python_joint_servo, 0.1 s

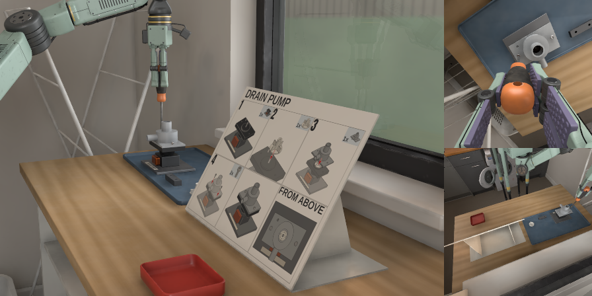R joints -48 120 83 68 63 106 17, 779 88 245, 0 0 -100, -67 -74 0, 31. Torso joints 619. Base. Camera -21 -1272 403, 58 78 -22, 80 -60 0
arm.servo_j([-0.842, 2.102, 1.454, 1.187, 1.104, 1.856, 0.289])
arm.gripper.move(0.031)
torso.move(0.619)
base.move(0.000, 0.000, 0.000)

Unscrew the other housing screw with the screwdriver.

arm.servo_j([-0.845, 2.100, 1.454, 1.191, 1.106, 1.854, -0.225])
arm.gripper.move(0.000)
